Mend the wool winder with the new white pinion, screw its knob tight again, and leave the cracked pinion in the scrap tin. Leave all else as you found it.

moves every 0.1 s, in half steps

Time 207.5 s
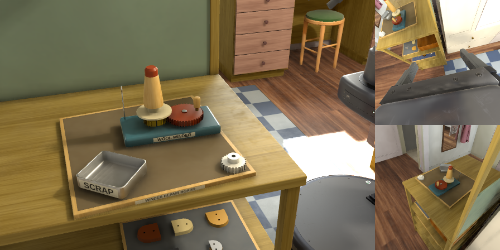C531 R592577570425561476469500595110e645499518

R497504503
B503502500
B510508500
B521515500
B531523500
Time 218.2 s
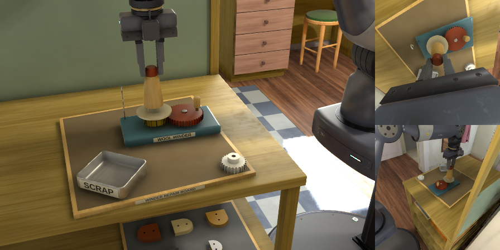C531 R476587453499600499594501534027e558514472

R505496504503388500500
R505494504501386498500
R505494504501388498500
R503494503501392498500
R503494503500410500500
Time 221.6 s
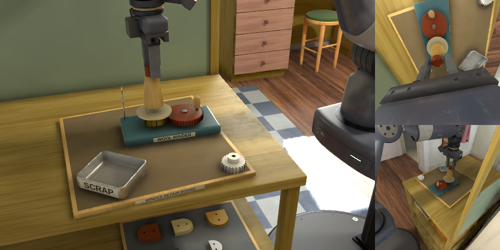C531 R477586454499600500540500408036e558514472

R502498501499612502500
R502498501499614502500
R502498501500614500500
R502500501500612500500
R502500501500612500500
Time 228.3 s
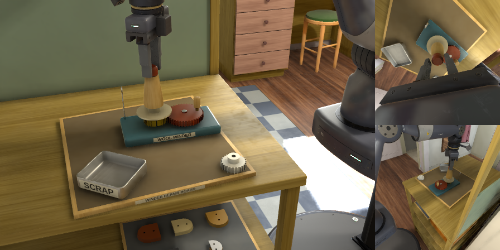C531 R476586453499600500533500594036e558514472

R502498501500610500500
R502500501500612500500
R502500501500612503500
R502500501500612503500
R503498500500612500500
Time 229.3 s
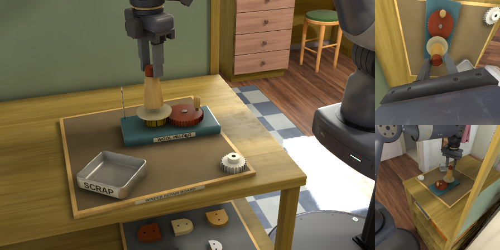C531 R476586454499600500558501419036e559514472

R502498501500612500500
R502498501500612500500
R502498501499610502500
R502500501499612502500
R503498503500614500500
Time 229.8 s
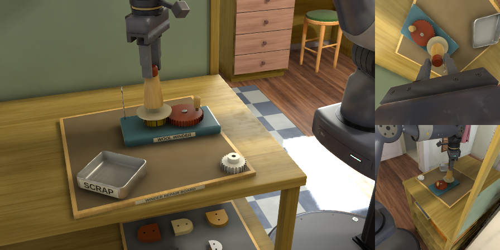C531 R476586454499600500459500409036e558514472

R502498501500614500500
R502500501499612502500
R502500501499612502500
R502498501500612500500
R502498501500612500500
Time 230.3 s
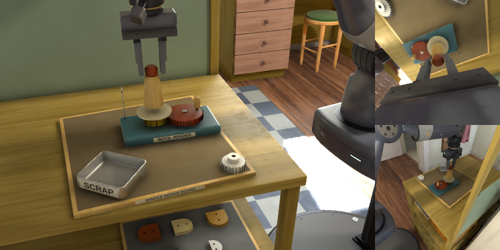C531 R476586454499600500401499490036e558514472

R503500500500612500500
R503498500499612502500
R502498501499612502500
R502498501500608500500
R502500501500590500500
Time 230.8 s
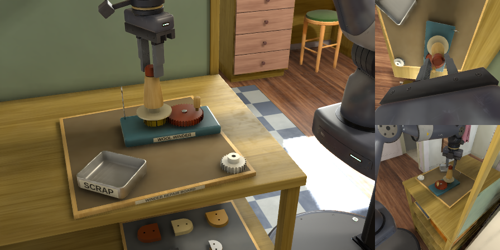C531 R476586454499600500439500579036e558514472

R500500500502568501500
R502498501500536500500
R502498501500512500500
hold
R502498501500500500464
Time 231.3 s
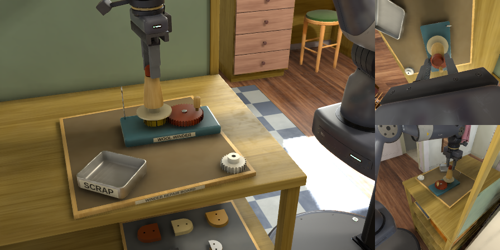C531 R476586454499600500459500591036e558514472

hold
hold
hold
hold
hold
R503500500500474500500
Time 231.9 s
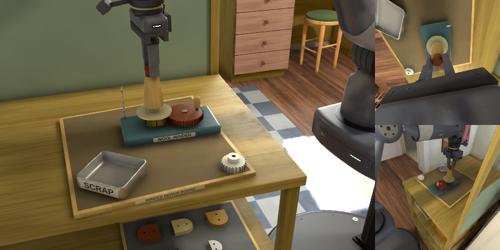C531 R476586454499600500457500591027e558514472

R503500500500446500500
R503498500500418500500
R503498500500398500500
R504498498500388500500
R504498498500386500500
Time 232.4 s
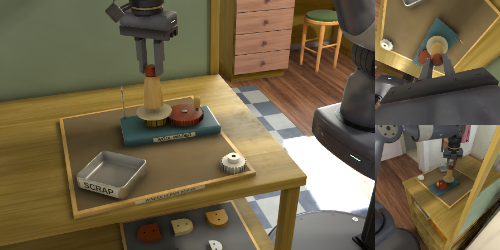C531 R476586454499600500404499528027e558514472

R504498498500386500500
R504498498500386500500
R504498498501386498500
R504498498501386498500
R504498498501386498500
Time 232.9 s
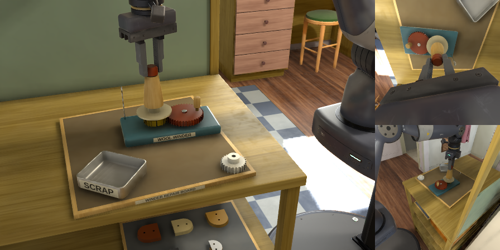C531 R476586454498600500428499431027e558514472

R506498499500386497500
R506498499500386497500
R506498499501386498500
R506496499501386498500
R506496499501386498500
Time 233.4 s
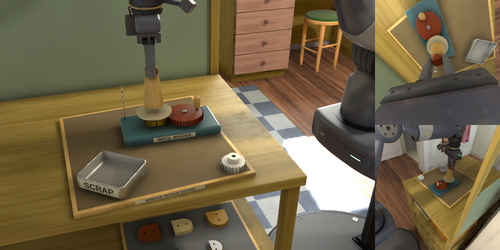C531 R476586454498600500523500403027e559514472

R506496499501386498500
R506496499501386498500
R506496499501386498500
R506496499501386498500
R504496501501386498500
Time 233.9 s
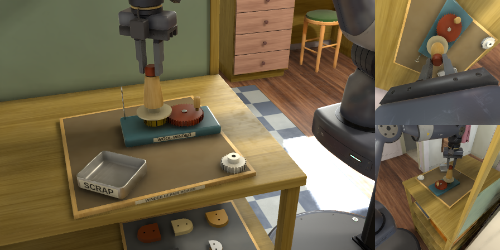C531 R476586454499600499596501471027e558514472

R504496501501388498500
R504496501500386500500
R504496501500386500500
R504496501500386500500
R504496501500386500500
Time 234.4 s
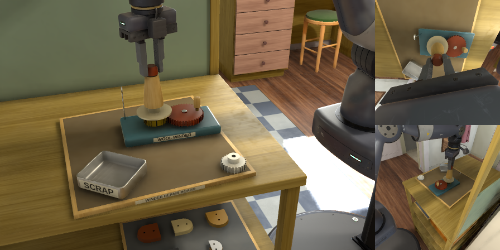C531 R476586454499600499573501568027e558514472

R504496501500384500500
R503494500500388500500
R503494500500408500500
R503494500500432500500
R503494500500462500500
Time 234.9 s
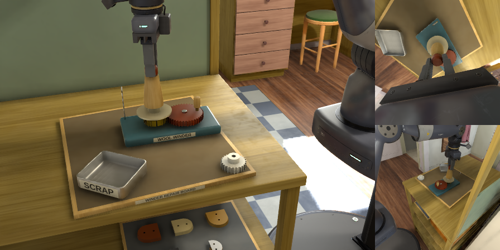C531 R476586454499600500504500600027e558514472

R503494500500486500500
hold
hold
R503494500500500500510
R503494500500500500509
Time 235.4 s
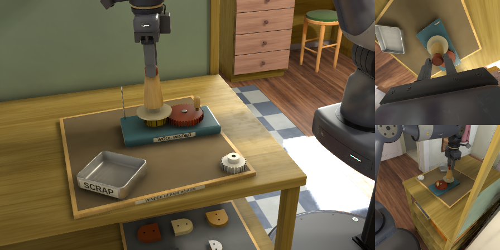C531 R476585454499600499498501600036e558514472

hold
hold
R502500501500514500500
R502500501502538501500
R502500501502564501500
